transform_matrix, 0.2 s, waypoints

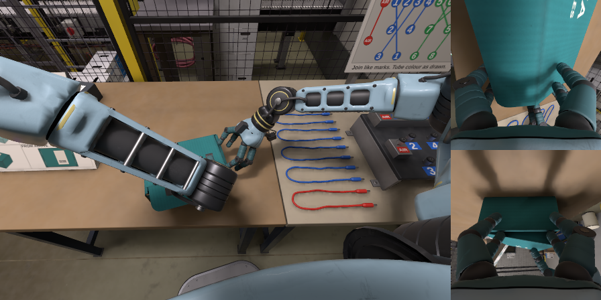R 437 -125 81, 0 61 -79, -100 1 0, 73, tips 19 -45 131, 19 45 131, -19 45 131, -19 -45 131. L 369 -39 89, 51 0 -86, 86 -1 51, 97, tips 19 55 131, 19 -58 131, -19 -58 130, -19 55 131. Base. Camera 118 -21 566, 56 -16 -81, -28 -96 0
right matrix: -0.005 -1.000 0.004 0.437 -0.794 0.006 0.607 -0.125 -0.607 0.000 -0.794 0.081; gripper: 0.073; thumb: 0.019 -0.045 0.131; index: 0.019 0.045 0.131; middle: -0.019 0.045 0.131; ring: -0.019 -0.045 0.131
left matrix: 0.014 0.862 0.506 0.369 1.000 -0.014 -0.003 -0.039 0.005 0.506 -0.862 0.089; gripper: 0.097; thumb: 0.019 0.055 0.131; index: 0.019 -0.058 0.131; middle: -0.019 -0.058 0.130; ring: -0.019 0.055 0.131
base: 0.000 0.000 0.000

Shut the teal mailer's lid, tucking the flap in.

right matrix: -0.003 -1.000 0.006 0.437 -0.810 0.005 0.587 -0.126 -0.587 -0.003 -0.810 0.068; middle: -0.019 0.045 0.132; ring: -0.019 -0.049 0.131
left matrix: 0.013 0.885 0.464 0.396 1.000 -0.012 -0.006 -0.040 0.000 0.465 -0.886 0.108; gripper: 0.094; index: 0.019 -0.055 0.132; middle: -0.019 -0.055 0.131
